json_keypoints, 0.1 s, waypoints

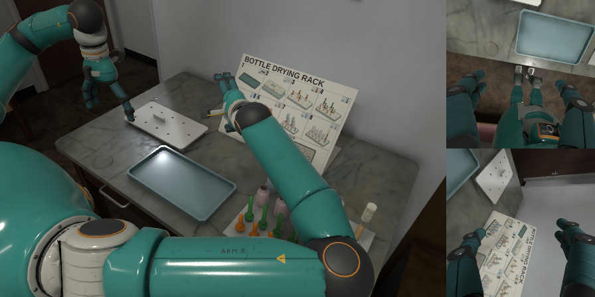R 560 -106 1062, 58 71 -40, 22 34 92, 118, tips 0 -69 146, 12 67 147, -12 67 147. L 375 131 1044, 0 0 -100, 13 -99 0, 118, tips 0 68 146, 12 -67 147, -12 -67 147. Base. Camera -6 -512 1508, 61 44 -66, 60 -80 1
{"right": {"points": [490.1, -191.2, 1109.5, 544.8, -129.2, 998.4, 574.8, -82.8, 1125.3], "thumb": [0.0, -68.5, 146.0], "index": [11.5, 67.0, 147.2], "middle": [-11.5, 67.0, 147.2]}, "left": {"points": [375.8, 131.6, 1163.8, 384.2, 62.9, 1044.1, 366.6, 199.4, 1043.6], "thumb": [0.0, 68.1, 146.0], "index": [11.5, -66.7, 147.1], "middle": [-11.5, -66.7, 147.1]}, "base": [0.0, 0.0, 0.000]}

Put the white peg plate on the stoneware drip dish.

{"right": {"points": [483.5, -199.4, 1108.1, 532.1, -142.1, 995.0, 566.3, -91.7, 1106.7], "thumb": [0.0, -63.0, 145.5], "index": [11.5, 61.7, 146.7], "middle": [-11.5, 61.8, 146.7]}, "left": {"points": [392.4, 140.3, 1152.3, 405.6, 77.6, 1032.5, 378.9, 202.1, 1032.1], "thumb": [0.0, 63.2, 145.4], "index": [11.5, -62.0, 146.6], "middle": [-11.5, -62.0, 146.5]}, "base": [-0.3, -0.1, 0.000]}
